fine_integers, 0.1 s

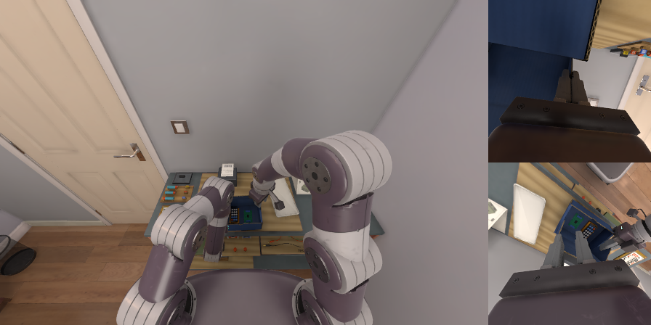R 394 -67 281, 16 -2 -99, -70 70 -13, 25. L 442 122 124, 96 1 -29, -1 100 0, 6. Base. Camera 23 0 864, 72 0 -70, 0 -100 0
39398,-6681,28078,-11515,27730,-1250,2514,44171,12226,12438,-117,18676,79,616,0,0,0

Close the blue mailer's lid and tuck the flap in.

40224,-5965,29466,-13852,27027,-1356,6514,44336,12148,12372,-125,18665,50,455,2,1,0
